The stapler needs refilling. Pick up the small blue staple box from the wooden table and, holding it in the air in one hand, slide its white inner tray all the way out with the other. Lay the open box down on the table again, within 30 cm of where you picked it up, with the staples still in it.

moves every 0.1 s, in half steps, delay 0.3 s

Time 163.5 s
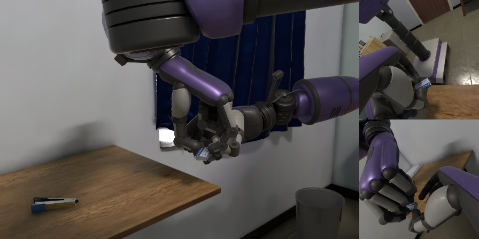C514 R511577481464528411407501538019t529549696i529615698m511576630r483570616l463568604e688544555 L511575476502600501405501531007t530442696i531396698m511421610r483425598l461427589e491490375

hold
hold
hold
hold
hold
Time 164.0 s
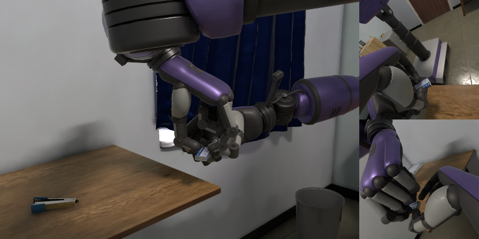C514 R511577479464529411407501538019t529549696i529615698m511576630r483570616l463568604e687543555 L511575476502600501405502531007t530442696i531396698m511421610r483425598l461427589e491490375

R502496498t501506500i501495500
hold
Rt500505500i500494500
Rt500498500i500494500
hold
Rt500497500i501494500
Ri501494499
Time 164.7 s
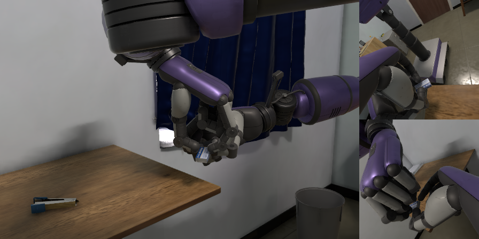C514 R511577479464529411407501538012t529554696i530610698m511576630r483570616l463568604e687543555 L511575476502600501405502531007t530442696i531396698m511421610r483425598l461427589e491490375

Ri501494499
Rt500503500i500498499
Rt500504499m500501498r500500497l500500498
Rt500504499i500498499m500501496r500501496l500501496
Rm500500495r500501495
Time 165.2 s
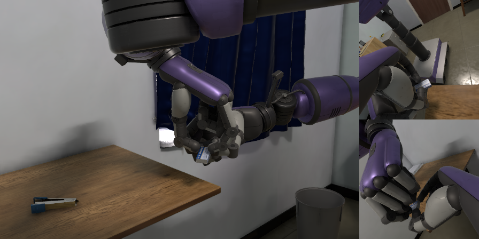C514 R511577479464529411407501538012t529551696i531603698m511576630r483570616l463568604e687543555 L511575476502600501405502531007t530442695i531396698m511421610r483425598l461427589e491490375

Rt500502500m500500496l501501497
Rr500500498
Rm500500498
hold
hold
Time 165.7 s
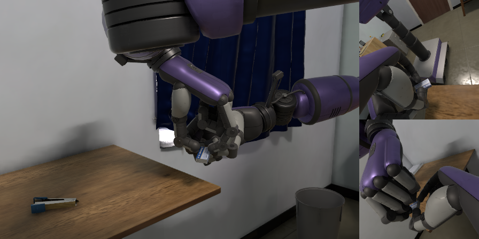C514 R511577479464529411407501538010t529553696i531604698m511576624r483571611l463570600e687543555 L511575476502600501405502531007t530442695i531396698m511421610r483425598l461427589e491490375

R502496500
R505496503
R506494509
R507494515
R510494518
R510494518
R510494520
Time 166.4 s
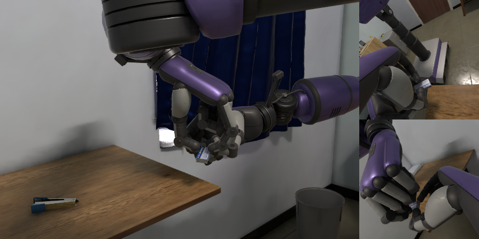C514 R511577481464529411407501538010t529553696i531603698m511576623r483571610l463570599e688543556 L511575476502600501405502531007t530442695i531396698m511421610r483425598l461427589e491490375

R510496520e504514491
R510496518
R507494513
R506496509
R505496505
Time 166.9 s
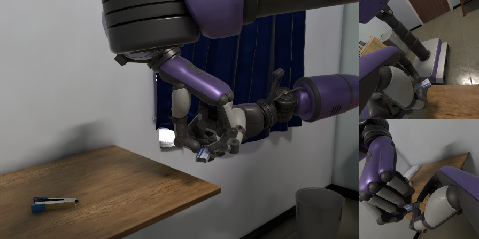C514 R514577487464529411407501538010t529554696i531603698m511576623r483571610l463570599e691543558 L511575476502600501405502531007t529442695i531396698m511421610r483425598l461427589e491490375

hold
hold
hold
Rt500501500i500499500
Rt500501500i500499500
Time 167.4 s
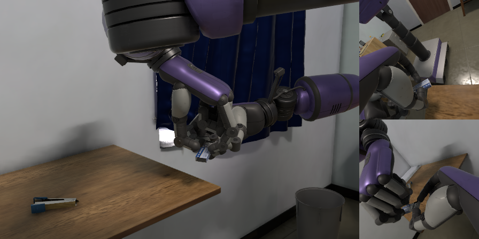C514 R514576489464529411407501538010t529554696i531603698m511576623r483571610l463570599e692543559 L511575476502600501405502531007t529442695i531396698m511421610r483425598l461427589e491490375

Rt500498500i500502500
Rt500497500i500503500
Rt500495500i499504500
Rt500494500i499509500m500500502r500500501l500500501
Rt500499499i499507499m500500504r500500503l500499503
Rr500500504l500500503
R503496504m500500504l500500503
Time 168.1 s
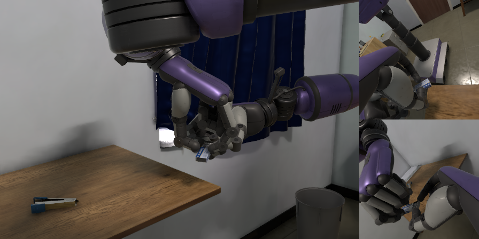C514 R514576489464529411407501538016t529550696i530607699m511576623r483571610l463570599e692543559 L511575476502600501405501531007t530442695i531396698m511421610r483425598l461427589e491490375

R507496513t500501500m500500503r500500502l501499502
R514498530m500500503
R519496545r500499501
R519496547
R515496534
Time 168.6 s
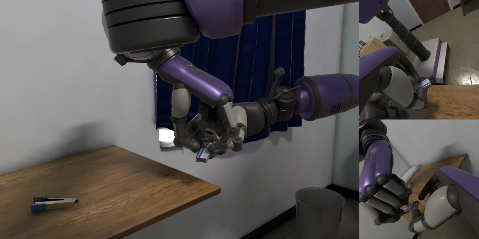C514 R515576491464529411407501538019t529550695i530614698m511576629r483571615l463568604e693544560 L511575476502600501405502531007t530442695i531396698m511421610r483425598l461427589e491490375

R507496517
R503496504
hold
hold
hold
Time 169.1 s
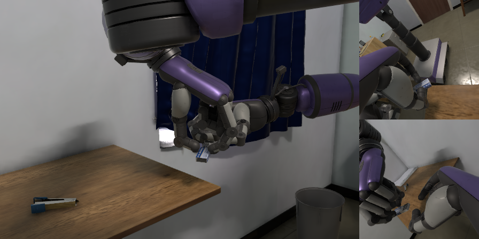C514 R519576501464529411407501538019t529550695i530614698m511576630r483570615l463568604e697545562 L511575476502600501405502531007t530442695i531396698m511421610r483425598l461427589e491490375

R503486514 L493500497
R504476532 L485504495498498498500
R507468548 L474510493496496499500
R508468551 L461518489496494499500
R505476536 L444524486494490499500
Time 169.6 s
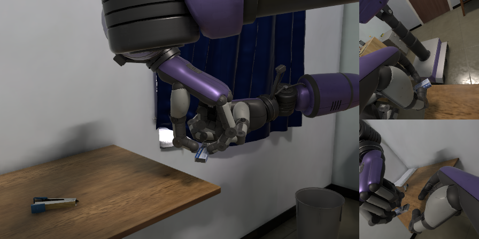C514 R519574504464529411408501538019t529550695i530614698m511576630r483570615l463568604e698544564 L509575475502600500405502530007t530442695i531396698m511421610r483425598l461427589e491490375

L432526485492488502500
R499496496 L425530482492488502500
L425530482493490503500e501510547
L434528484493490505500
L442526487493492505500
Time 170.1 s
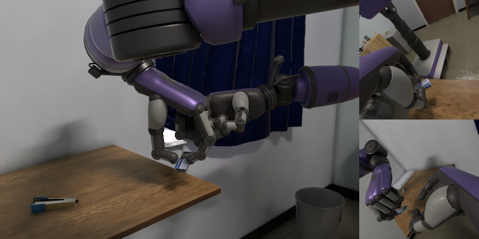C514 R520570512464529411407501538019t529550695i530614698m511576630r483570615l463568604e699542567 L493582472506600494402507521007t530442695i531396698m511421610r483425598l461427589e491493378

L457526488495494507500
L470526492498496509500
L487522494
L498518498
L500516500
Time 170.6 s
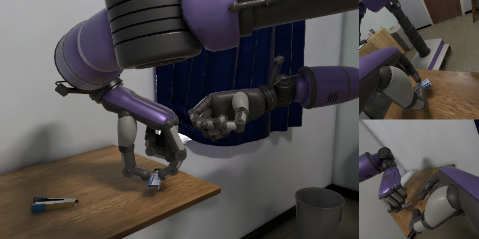C514 R520570512464529411407501538019t529550695i530614698m511576630r483570615l463568604e699542566 L478590468507599489401509513007t530442695i531396698m511421610r483425598l461427589e491496384

L502512498
L502508498
L502504498500500500500
hold
hold
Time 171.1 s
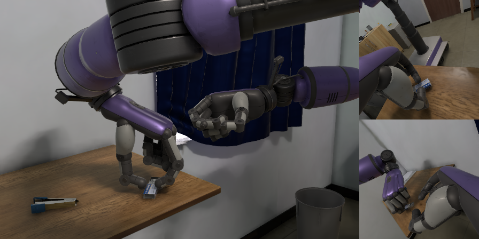C514 R520570512464529411407501538019t529550695i530614698m511576630r483570615l463568604e699542566 L478595468505599489401506513007t530442695i531396698m511421610r483425598l461427589e492497384

hold
Lt501494498i501505498r499499499
Lt500498499i500502499r500500499
Lt500501500i500499500r500501500
Lt500503500i500498500r500501500
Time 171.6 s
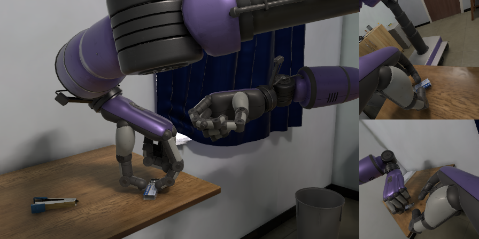C514 R520570512464529411407501538019t529550695i530614698m511576630r483570615l463568604e699542566 L478595468505599489401506513007t530442695i531396698m511421610r483425598l461427589e492497384

Lt500504500i500496500
Lt500508500i499491500m500502506r500501503l501502503
Lt499508500i498489499m500501510r500501507l501502506
Lm500501510r500502506l502505507
Lm500500511r500502511l501502509
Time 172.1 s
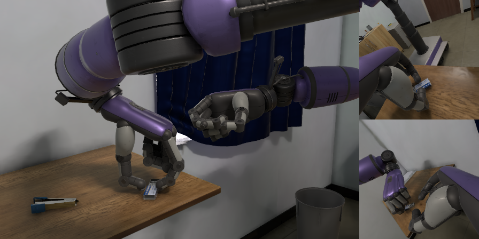C514 R520570512464529411407501538019t529550695i530614698m511576630r483570615l463568604e699542566 L478595468505599489401506513014t530447695i530391698m511422611r483426599l461428589e492497384

L502488498m500501509
L502476500m500501507r500501508l501500506
L502454500l501500503e499488529
L502438498m499500502r500501503l501500503e499480525
L502420498
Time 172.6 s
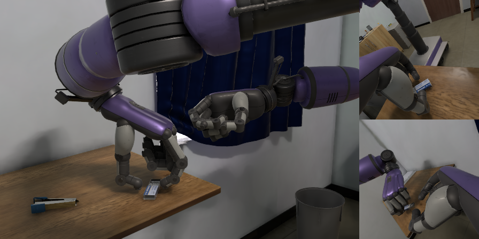C514 R520570512464529411407501538019t529550695i530614698m511576630r483570615l463568604e699542566 L478593468505599489401506513023t529453695i529383697m511424628r483429613l462431601e492497384

L502414500m500500501
L500418500
L502432498
L502452498i500501500
L502472498e500496541
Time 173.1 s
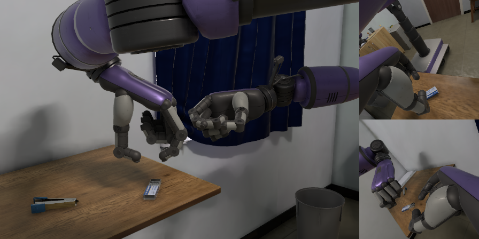C514 R520570512464529411407501537019t529550695i530614698m511576630r483570615l463568604e699542566 L478572468504599489401505513023t529453695i529383697m511424630r483430616l463431604e491489380

L500486500e500498543
hold
hold
hold
hold
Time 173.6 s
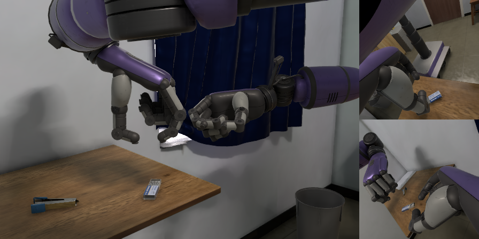C514 R520570512464529411407501538019t529550695i530614698m511576630r483570615l463568604e699542566 L477565468505599489401506513023t529453695i529383697m511424630r483430616l463431604e490486381

hold
hold
hold
hold
hold
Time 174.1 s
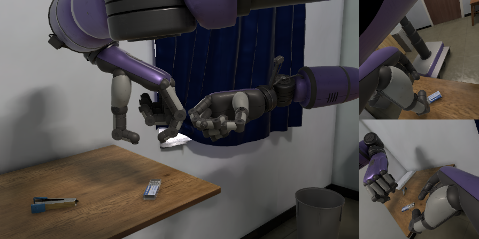C514 R520570512464529411407501538019t529550695i530614698m511576630r483570615l463568604e699542566 L478565468505599489401506513023t529453695i529383697m511424630r483430616l463431604e490486381

hold
hold
hold
hold
hold
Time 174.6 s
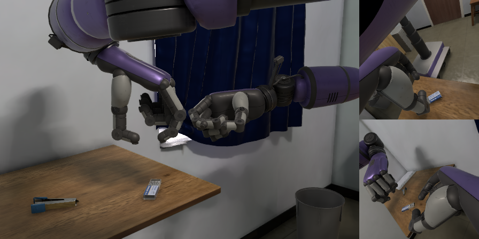C514 R520570512464529411407501538019t529550695i530614698m511576630r483570615l463568604e699542566 L477565468505599489401506513023t529453695i529383697m511424630r483430616l463431604e490486381

done
